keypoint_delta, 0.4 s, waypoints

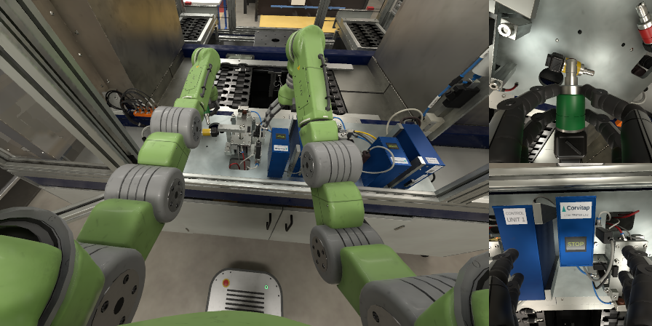R 154 458 508, 0 100 0, -100 0 9, 126, tips 18 -74 147, 18 74 147, -18 74 147, -18 -74 147. L -176 542 676, -19 96 19, -93 -12 -34, 24, tips 19 20 146, 18 -20 146, -18 -23 146, -18 24 146. Camera 704, 0 82 58, 100 0 0

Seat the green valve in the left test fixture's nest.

R500500500 L530488514548511502493491523t500480491i500531485m500532485r500466485
